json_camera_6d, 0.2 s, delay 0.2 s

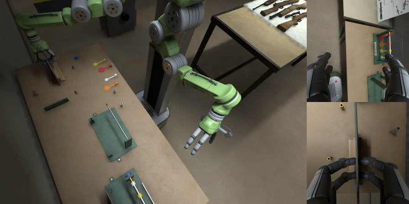R -680 -255 1030, 3 68 73, -82 43 -37, 0, tips 18 -8 131, 18 8 131, -18 8 131, -18 -8 131. L 210 189 721, -27 84 48, -73 14 -67, 126, tips 18 74 147, 18 -74 147, -18 -74 147, -18 74 147. Base. Camera 948, 12 -50 -86
{"right": {"position": [-0.680, -0.255, 1.030], "rotation": [0.570, 0.589, -0.573, -0.821, 0.433, -0.372], "gripper": 0.000, "thumb": [0.018, -0.008, 0.131], "index": [0.018, 0.008, 0.131], "middle": [-0.018, 0.008, 0.131], "ring": [-0.018, -0.008, 0.131]}, "left": {"position": [0.210, 0.189, 0.721], "rotation": [0.625, 0.529, -0.573, -0.732, 0.143, -0.666], "gripper": 0.126, "thumb": [0.018, 0.074, 0.147], "index": [0.018, -0.074, 0.147], "middle": [-0.018, -0.074, 0.147], "ring": [-0.018, 0.074, 0.147]}, "base": [0.000, 0.000, 0.000]}

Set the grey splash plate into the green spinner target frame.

{"right": {"position": [-0.678, -0.267, 1.009], "rotation": [0.570, 0.589, -0.573, -0.821, 0.433, -0.372], "gripper": 0.000, "thumb": [0.018, 0.011, 0.115], "index": [0.018, -0.021, 0.106], "middle": [-0.018, -0.021, 0.106], "ring": [-0.018, 0.020, 0.106]}, "left": {"position": [0.210, 0.189, 0.720], "rotation": [0.625, 0.530, -0.573, -0.732, 0.143, -0.666], "gripper": 0.126, "thumb": [0.018, 0.074, 0.147], "index": [0.018, -0.074, 0.147], "middle": [-0.018, -0.074, 0.147], "ring": [-0.018, 0.074, 0.147]}, "base": [0.000, 0.000, 0.000]}
